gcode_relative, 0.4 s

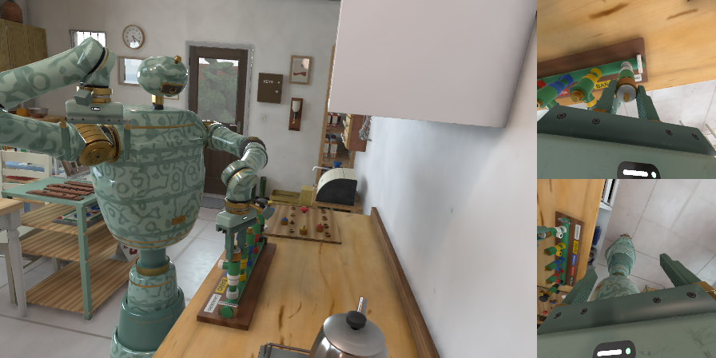R 252 -332 442, 0 0 -100, -50 -87 0, 110. L 489 -99 189, 0 0 -100, 0 -100 0, 35. Base. Camera 999 -735 619, -53 80 -26, 82 57 8

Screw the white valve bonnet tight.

T2 G91 G1 X0.4 Y0.0 Z-0.2 A-0.3 B0.1 C-47.5 S0.0
